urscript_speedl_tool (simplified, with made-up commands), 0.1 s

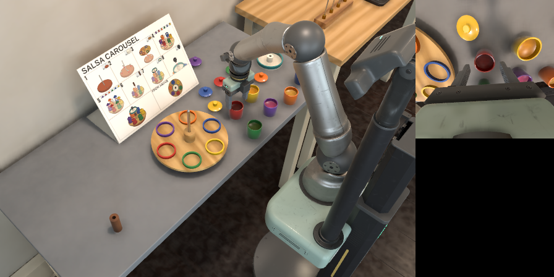R 112 1124 1085, 0 100 0, 77 0 64, 69. Base. Camera 1203, 0 78 63, 100 0 0

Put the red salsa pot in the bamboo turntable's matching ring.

speedl(in_tool([-0.001, 0.001, 0.106, 0.00, 0.00, 0.00]), a=5)
rq_move(95)
set_base([0.000, 0.000, 0.00])
